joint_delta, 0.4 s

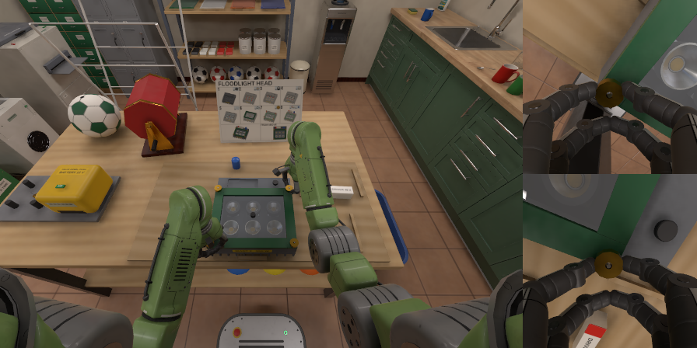R joints -9 17 31 66 117 152 102, 570 -121 119, 0 0 -100, 91 41 0, 20, tips 17 -19 146, 18 18 146, -18 5 141, -18 -5 141. L joints -9 -59 86 83 125 141 -102, 343 156 120, 0 0 -100, 55 -83 0, 19, tips 20 17 145, 18 -19 146, -18 -4 141, -18 6 141. Torso joints 799. Base. Head 0 52. Camera 110 1 779, 62 0 -79, 0 -100 0

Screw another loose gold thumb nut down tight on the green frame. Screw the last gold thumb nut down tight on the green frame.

R500500495510487515554485t501532483i500458474m500474484r500526483 L497496502502500500493485t499477489i501533483m500521487r500479487 B500500500
